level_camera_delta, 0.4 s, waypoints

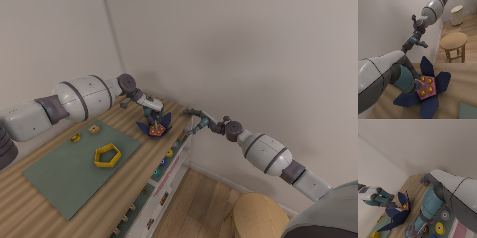R 43 591 587, -98 18 -10, -9 6 99, 119, tips 21 -27 144, 30 143 145, 6 144 146. L -123 567 569, 0 100 0, -98 0 -17, 0, tips 21 -45 153, 24 -69 154, 9 -54 83. Base. Head -24 44. Camera 1465, 0 69 72, 100 0 0

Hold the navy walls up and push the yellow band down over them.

R500500500t501500499i500500500m500500500 L500469500500501500500t501489497i502511496m500499496 B500500500 E500500
